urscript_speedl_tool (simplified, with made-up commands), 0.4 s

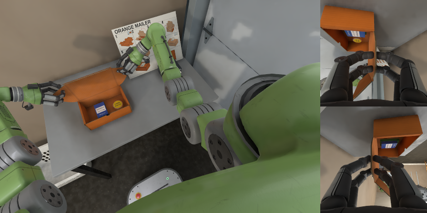R -202 562 547, -72 64 -26, 37 4 -93, 0, tips 19 -10 146, 18 5 147, -18 7 147, -18 -8 147. L -462 573 407, 61 64 47, -59 -4 81, 0, tips 18 9 130, 18 -6 130, -18 -7 130, -18 8 130. Base. Camera 1550, 0 86 50, 100 0 0

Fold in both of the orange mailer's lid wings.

right: speedl(in_tool([0.000, 0.007, 0.002, 0.13, 0.00, 0.11]), a=5)
right: rq_move(255)
right: set_thumb([0.000, 0.043, -0.029])
right: set_index([0.000, -0.056, -0.049])
right: set_middle([0.000, -0.057, -0.048])
right: set_ring([0.000, 0.060, -0.045])
left: speedl(in_tool([0.002, -0.005, 0.001, -0.12, 0.01, -0.12]), a=5)
left: rq_move(255)
left: set_thumb([0.000, -0.005, -0.004])
left: set_index([0.000, 0.008, -0.008])
left: set_middle([0.000, 0.008, -0.007])
left: set_ring([0.000, -0.007, -0.007])
set_base([0.000, 0.000, 0.000])
